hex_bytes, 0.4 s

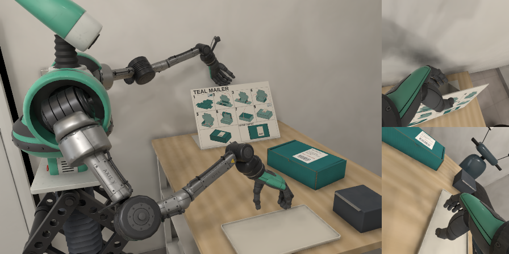R 212 565 816, 0 100 0, 98 0 21, 58, tips 15 10 125, 21 83 125, 4 83 125, -12 84 121, -28 86 110. L 187 329 1578, 78 60 -18, 20 -50 -84, 44, tips 15 -18 124, 21 -77 125, 4 -77 125, -13 -75 122, -28 -77 109. Base. Camera 624, -2 35 94, 100 5 0

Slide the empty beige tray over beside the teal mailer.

83E7FB9CF7EC7EF80364380080080080080080080080080080080080080080080071D7F58E78197D77F8AB58018068078008308008008478008008298017FF83A800800800800
